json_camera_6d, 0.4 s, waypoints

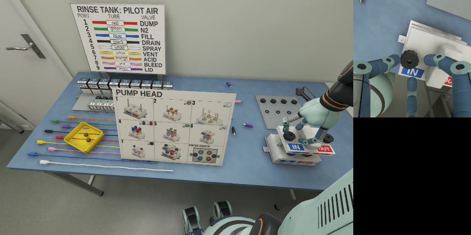R 425 52 529, 0 60 80, 96 23 -17, 44, tips 0 -30 146, 26 15 146, -26 15 147. Base. Head -10 53. Camera 610, 0 -60 -80
{"arm": {"position": [0.425, 0.052, 0.529], "rotation": [0.283, -0.769, 0.573, 0.959, 0.228, -0.167], "gripper": 0.044, "thumb": [0.000, -0.030, 0.146], "index": [0.026, 0.015, 0.146], "middle": [-0.026, 0.015, 0.147]}, "base": [0.000, 0.000, 0.000], "head": [-0.176, 0.926]}

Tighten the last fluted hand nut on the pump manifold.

{"arm": {"position": [0.510, 0.043, 0.508], "rotation": [-0.147, -0.794, 0.590, 0.989, -0.119, 0.086], "gripper": 0.044, "thumb": [0.000, -0.030, 0.146], "index": [0.026, 0.015, 0.146], "middle": [-0.026, 0.015, 0.147]}, "base": [0.000, 0.000, 0.000], "head": [-0.176, 0.926]}
